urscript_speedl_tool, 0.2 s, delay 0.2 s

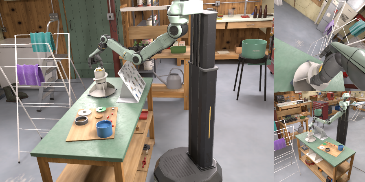R -401 708 2251, 6 100 -6, -95 7 31, 60, tips 20 1 149, 20 107 150, 8 52 90, -13 48 79. Base. Camera 982, -3 39 92, 100 7 0

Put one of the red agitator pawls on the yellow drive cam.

speedl(in_tool([0.232, -0.055, 0.120, 0.25, 0.06, 0.29]), a=5)
rq_move(175)
set_thumb([0.000, 0.035, 0.001])
set_index([0.000, -0.036, 0.000])
set_middle([0.000, 0.000, 0.000])
set_ring([0.000, 0.000, 0.000])
set_base([0.000, 0.000, 0.00])
